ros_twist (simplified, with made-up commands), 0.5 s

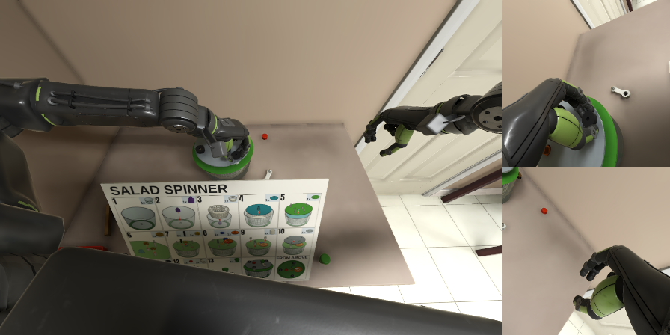R 453 -267 198, 0 0 -100, 90 45 -1, 33, tips 15 23 124, 24 71 125, 7 70 125, -10 40 66, -21 39 60. L 410 103 141, 1 2 -100, -72 69 1, 18, tips 17 -29 123, 24 -62 125, 6 -61 125, -10 -40 63, -21 -40 57. Base. Head 9 56. Camera 92 11 562, 55 8 -83, 15 -99 0

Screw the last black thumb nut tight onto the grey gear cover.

right_twist: {linear: {x: 0.000, y: -0.001, z: 0.000}, angular: {x: 0.00, y: 0.00, z: 0.00}}
right_gripper: {position: 0.033}
right_thumb: {thumb_x: 0.000, thumb_y: 0.000, thumb_z: 0.000}
right_index: {index_x: 0.000, index_y: 0.000, index_z: 0.000}
right_middle: {middle_x: 0.000, middle_y: 0.000, middle_z: 0.000}
right_ring: {ring_x: 0.000, ring_y: 0.000, ring_z: 0.000}
right_little: {little_x: 0.000, little_y: 0.000, little_z: 0.000}
left_twist: {linear: {x: 0.001, y: -0.002, z: -0.001}, angular: {x: 0.01, y: 0.01, z: -1.32}}
left_gripper: {position: 0.003}
left_thumb: {thumb_x: 0.000, thumb_y: 0.000, thumb_z: 0.000}
left_index: {index_x: -0.002, index_y: 0.003, index_z: -0.001}
left_middle: {middle_x: 0.000, middle_y: 0.000, middle_z: 0.000}
left_ring: {ring_x: 0.000, ring_y: 0.000, ring_z: -0.007}
left_little: {little_x: 0.000, little_y: -0.001, little_z: -0.008}
cmd_vel: {linear: {x: 0.000, y: 0.000}, angular: {z: 0.000}}
head: {pan: 0.00, tilt: 0.00}
